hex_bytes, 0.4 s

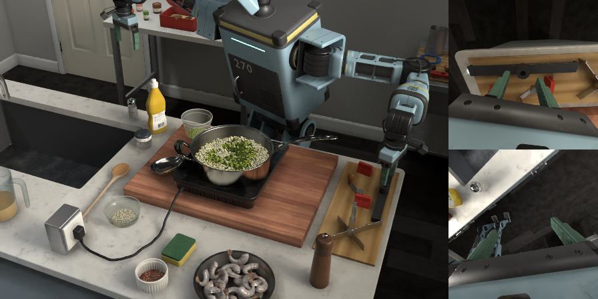R -402 903 2090, 0 100 0, -70 0 71, 110. L 521 1065 1387, -1 100 -1, -62 -1 -78, 54. Base. Camera 1152, 0 57 82, 100 0 0

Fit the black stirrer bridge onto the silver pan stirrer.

8008008008008008000008017FE8AB800800800821800800800
